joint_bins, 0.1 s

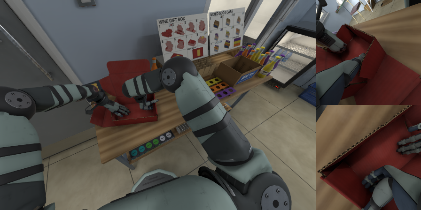R joints 122 -12 34 80 50 -30 -84, 520 -99 835, 3 -79 -61, 25 60 -76, 54, tips -4 -20 96, 19 47 105, 4 48 107, -10 46 102. L joints 119 9 14 77 -9 -46 -94, 549 138 812, 7 22 -97, 16 96 23, 25, tips 47 -87 62, 23 -118 84, 3 -129 85, -15 -118 85. Torso joints 639. Base. Camera 127 -20 1366, 59 -18 -79, -28 -96 0

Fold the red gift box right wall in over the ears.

128 128 128 128 128 128 128 182 128 128 128 128 127 128 128 128 128 128 128 128 128 128 128 128 128 128 128 30 128 128 128 128 127 127 128 128 128 128 127 126 128 128 128 128
